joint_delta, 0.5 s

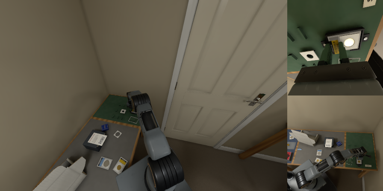R joints 11 66 61 -1 52 -147, 639 -118 856, 1 -2 -100, -69 -73 1, 22. Torso joints 562. Base. Camera 13 123 1599, 66 -39 -65, -51 -86 0

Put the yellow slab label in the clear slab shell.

R501514488500498499498 B500500500
